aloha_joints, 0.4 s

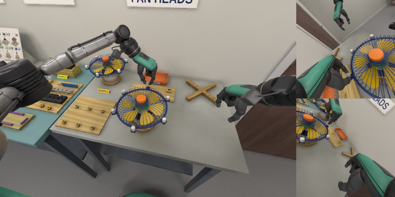R joints 64 71 -60 131 64 -66 35, 427 -174 172, -1 0 -100, 91 42 -1, 32, tips 15 14 124, 15 79 125, 6 44 74, -10 40 66, -21 39 60. L joints 80 38 -73 71 109 -76 -61, 553 127 153, 0 0 -100, -1 100 0, 3, tips 15 -34 124, 16 -58 125, 6 -45 63, -10 -42 56, -22 -42 51. Torso joints 305. Base. Head 13 42. Camera 110 19 512, 68 17 -72, 22 -97 -1
[1.400, 0.657, -1.267, 1.241, 1.898, -1.324, -1.058, 0.03, 0.015, -0.034, 0.124, 0.016, -0.058, 0.125, 0.006, -0.045, 0.063, -0.010, -0.042, 0.056, -0.022, -0.042, 0.051, 1.109, 1.245, -1.041, 2.293, 1.112, -1.157, 0.617, 0.34, 0.015, 0.014, 0.124, 0.015, 0.079, 0.125, 0.006, 0.044, 0.074, -0.010, 0.040, 0.066, -0.021, 0.039, 0.060, 0.305, 0.000, 0.000, 0.000, 0.226, 0.734]

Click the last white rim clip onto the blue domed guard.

[1.369, 0.674, -1.249, 1.257, 1.912, -1.290, -1.086, 0.00, 0.017, -0.049, 0.118, 0.019, -0.043, 0.119, 0.006, -0.045, 0.063, -0.010, -0.041, 0.057, -0.021, -0.042, 0.051, 1.109, 1.244, -1.041, 2.292, 1.112, -1.157, 0.617, 0.34, 0.015, 0.014, 0.124, 0.015, 0.080, 0.125, 0.006, 0.043, 0.073, -0.010, 0.040, 0.066, -0.021, 0.039, 0.060, 0.305, 0.000, 0.000, 0.000, 0.226, 0.734]
